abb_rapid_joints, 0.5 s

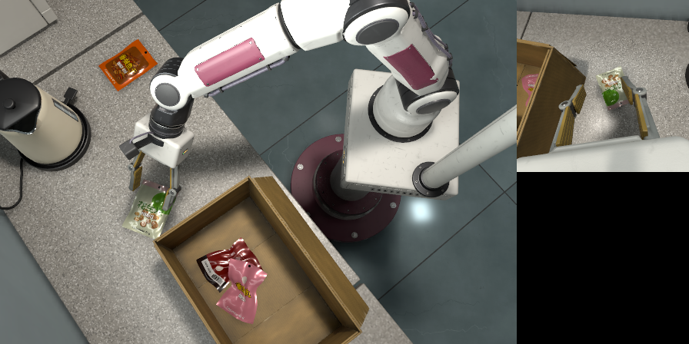R joints -18 26 95 42 41 -77, 576 312 1026, 23 54 -81, 92 -40 0, 72. Camera 331 487 1966, 3 -25 -97, -99 -12 0
MoveAbsJ [-18.2,26.5,94.7,42.4,41.3,-76.6], vmax, fine, tool0;
g_MoveTo 72.0;

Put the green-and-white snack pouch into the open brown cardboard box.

MoveAbsJ [-18.3,32.8,99.6,51.5,29.5,-83.2], vmax, fine, tool0;
